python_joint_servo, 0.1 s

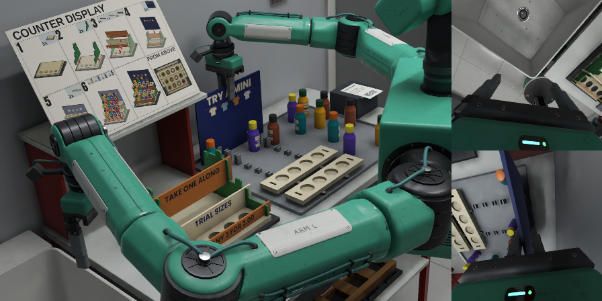R joints 89 57 -81 72 88 -99 -50, 662 -502 182, -3 1 -100, 90 -43 -3, 20. L joints 97 53 -82 92 -85 104 -140, 617 343 259, 0 0 -100, 0 -100 0, 110. Torso joints 636. Base. Camera 35 1181 939, 32 -83 -46, -94 -32 -8
right.servo_j([1.559, 1.001, -1.422, 1.259, 1.533, -1.721, -0.872])
right.gripper.move(0.020)
left.servo_j([1.700, 0.927, -1.434, 1.607, -1.485, 1.807, -2.447])
left.gripper.move(0.110)
torso.move(0.636)
base.move(0.000, 0.000, 0.000)

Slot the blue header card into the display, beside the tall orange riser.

right.servo_j([1.559, 1.001, -1.421, 1.261, 1.533, -1.722, -0.871])
right.gripper.move(0.000)
